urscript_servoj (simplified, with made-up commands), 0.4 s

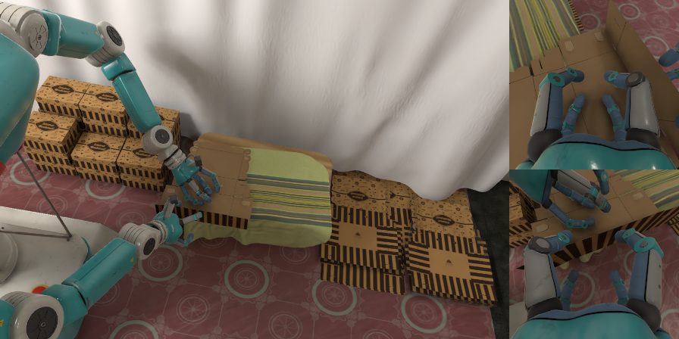R joints 61 -5 -66 51 22 -20 144, 451 220 227, 30 72 -62, 49 -68 -55, 79, tips 0 -47 123, 46 0 123, 0 46 123, -46 0 123. L joints 26 58 -47 96 146 18 43, 496 320 219, 73 -30 -61, 14 -82 56, 44, tips 0 28 123, 28 0 123, 0 -29 123, -29 0 124. Torso joints 19. Camera 661 -401 1263, -4 63 -78, 99 15 7
right: servoj([1.0700, -0.0870, -1.1493, 0.8982, 0.3818, -0.3529, 2.5049])
right: rq_move(94)
right: set_thumb([0.000, -0.047, 0.123])
right: set_index([0.046, 0.000, 0.123])
right: set_middle([0.000, 0.046, 0.123])
right: set_ring([-0.046, 0.000, 0.123])
left: servoj([0.4476, 1.0089, -0.8239, 1.6691, 2.5481, 0.3148, 0.7553])
left: rq_move(167)
left: set_thumb([0.000, 0.028, 0.123])
left: set_index([0.028, 0.000, 0.123])
left: set_middle([0.000, -0.029, 0.123])
left: set_ring([-0.029, 0.000, 0.124])
set_torso([0.019])

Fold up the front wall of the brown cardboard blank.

right: servoj([1.0779, -0.1028, -1.1486, 0.8742, 0.3862, -0.3461, 2.5019])
right: rq_move(93)
left: servoj([0.4433, 0.9969, -0.8210, 1.6538, 2.5407, 0.3099, 0.7575])
left: rq_move(151)
left: set_index([0.027, 0.000, 0.123])
left: set_middle([0.000, -0.037, 0.125])
left: set_ring([-0.036, 0.000, 0.125])
